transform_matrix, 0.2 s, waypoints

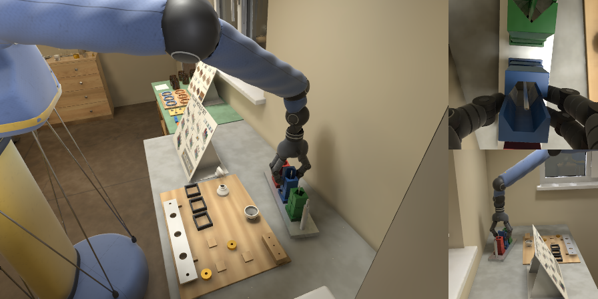R 933 -384 845, -1 0 -100, -97 23 1, 43, tips 0 -33 176, 15 32 178, -15 32 178. Base. Camera 462 -1011 1471, 27 79 -54, 94 -34 -4
matrix: -0.231 -0.973 -0.008 0.933 -0.973 0.231 0.000 -0.384 0.002 0.008 -1.000 0.845; gripper: 0.043; thumb: 0.000 -0.033 0.176; index: 0.015 0.032 0.178; middle: -0.015 0.032 0.178
base: 0.000 0.000 0.000

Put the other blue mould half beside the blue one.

matrix: -0.232 -0.973 -0.008 0.931 -0.973 0.232 -0.001 -0.386 0.003 0.008 -1.000 0.843; gripper: 0.028; thumb: 0.000 -0.021 0.172; index: 0.015 0.023 0.175; middle: -0.015 0.023 0.176
